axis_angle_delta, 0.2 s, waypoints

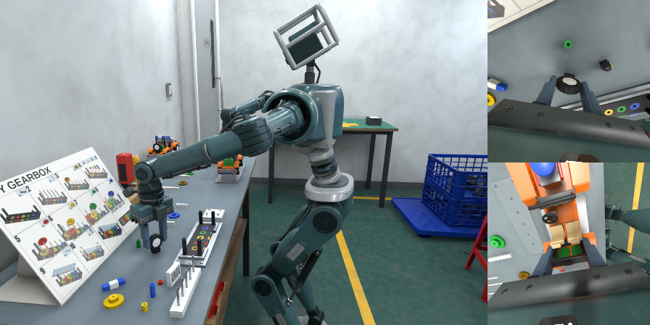R 422 -129 896, 0 -1 -100, -97 -26 0, 51. L 341 578 839, 1 0 -100, -31 -95 0, 44. Base. Camera -194 1233 1298, 36 -89 -27, -93 -37 -1

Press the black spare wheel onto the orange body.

right position: 0.0 0.0 -1.7; rotation: 0.41 0.91 -0.01 0.3; gripper: 4.1
left position: 0.1 0.0 -0.1; rotation: -0.01 1.00 0.07 0.2; gripper: 3.5
base: 0.0 0.0 0.0
